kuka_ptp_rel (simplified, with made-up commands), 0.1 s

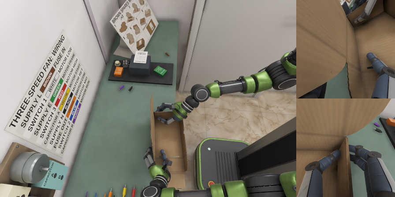R joints -12 -7 90 43 -42 43, 578 -92 905, 85 -3 -53, 13 -96 27, 10, tips 0 -19 143, 12 11 144, -12 6 144. L joints 9 22 51 43 -98 -50, 593 100 914, 36 -87 -34, -78 -9 -61, 49, tips 0 61 145, 12 -7 144, -12 -3 143. Torso joints 756. Base. Camera 559 306 1706, 9 -52 -85, -99 -12 -4

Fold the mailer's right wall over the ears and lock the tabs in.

R: PTP_REL {A1 0.10, A2 0.19, A3 -0.51, A4 0.26, A5 -0.04, A6 -0.71}
R: GRIP(0.0)
L: GRIP(73.0)
